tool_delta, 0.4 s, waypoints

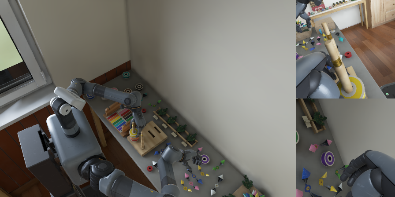R 237 1331 586, 36 87 -35, 67 2 74, 31, tips 17 23 124, 26 70 125, 6 71 125, -15 70 121. L -91 1373 826, -28 93 -22, -63 -1 78, 35, tips 16 -11 124, 26 -79 125, 6 -45 63, -14 -42 56. Camera 1479, 0 78 62, 100 1 0

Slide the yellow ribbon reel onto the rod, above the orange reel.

R500500500500500499501t500500500i500500500m500500500r500500500 L496500509501499500505t500504500i500496500m500500500r500500500
